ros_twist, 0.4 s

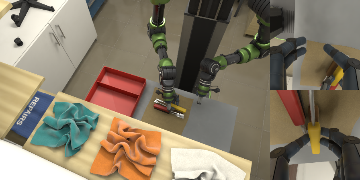R 376 -24 64, 2 36 -93, -100 7 0, 16, tips 0 -17 144, 12 16 146, -12 16 146. L 285 97 82, 0 0 -100, 100 9 0, 34, tips 0 26 146, 12 -26 147, -12 -25 146. Base. Camera 891 22 1183, -42 -24 -88, -37 93 -8

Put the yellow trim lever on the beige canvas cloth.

right_twist: {linear: {x: 0.000, y: -0.004, z: -0.032}, angular: {x: 0.00, y: 0.01, z: 0.05}}
right_gripper: {position: 0.001}
right_thumb: {thumb_x: 0.000, thumb_y: -0.011, thumb_z: 0.007}
right_index: {index_x: 0.000, index_y: 0.009, index_z: 0.006}
right_middle: {middle_x: 0.000, middle_y: 0.009, middle_z: 0.006}
left_twist: {linear: {x: 0.000, y: 0.000, z: 0.000}, angular: {x: 0.00, y: 0.00, z: 0.00}}
left_gripper: {position: 0.034}
left_thumb: {thumb_x: 0.000, thumb_y: 0.000, thumb_z: 0.000}
left_index: {index_x: 0.000, index_y: 0.000, index_z: 0.000}
left_middle: {middle_x: 0.000, middle_y: 0.000, middle_z: 0.000}
cmd_vel: {linear: {x: 0.000, y: 0.000}, angular: {z: 0.000}}
